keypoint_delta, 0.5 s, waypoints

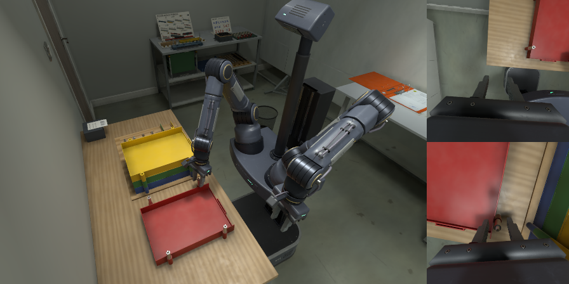R -71 905 763, -13 99 -11, -68 0 74, 40. L 215 696 422, -12 99 -6, -44 0 90, 40. Base. Camera 977, 0 65 76, 100 0 0

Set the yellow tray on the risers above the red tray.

R470400535497501503506501499 L421483578 B500500500
